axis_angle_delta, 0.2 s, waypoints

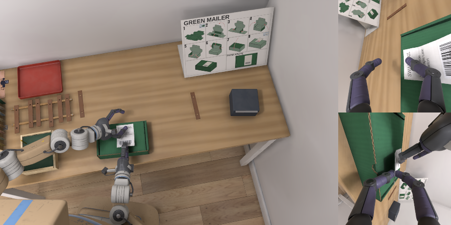R 427 -82 99, 89 15 -44, 43 11 90, 0, tips 0 -6 146, 0 7 146. L 536 -49 102, 60 -52 -60, -79 -28 -55, 55, tips 0 33 145, 0 -38 147. Base. Camera 117 -313 1438, 34 5 -94, 15 -99 0

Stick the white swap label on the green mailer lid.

right position: 0.3 0.0 0.4; rotation: -0.65 0.76 0.00 0.9; gripper: 0.0; thumb: 0.0 -0.3 0.0; index: 0.0 0.3 0.0
left position: 0.0 0.1 -0.8; rotation: 0.97 -0.16 0.18 0.8; gripper: 7.4; thumb: 0.0 1.9 0.1; index: 0.0 0.0 0.0
base: 0.0 0.0 0.0
